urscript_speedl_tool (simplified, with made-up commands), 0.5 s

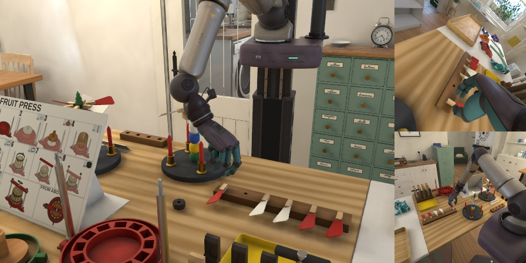R 57 448 877, -5 100 4, 86 6 -50, 23, tips 15 28 124, 24 66 125, 6 66 126, -10 41 65, -21 39 59. Base. Camera 537, -1 36 93, 100 3 0

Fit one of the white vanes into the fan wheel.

speedl(in_tool([-0.001, 0.003, 0.018, 0.00, 0.00, -0.01]), a=5)
rq_move(193)
set_thumb([0.000, 0.000, 0.000])
set_index([0.000, 0.000, 0.000])
set_middle([0.000, 0.000, 0.000])
set_ring([0.000, 0.000, 0.000])
set_little([0.000, 0.000, 0.000])
set_base([0.000, 0.000, 0.000])
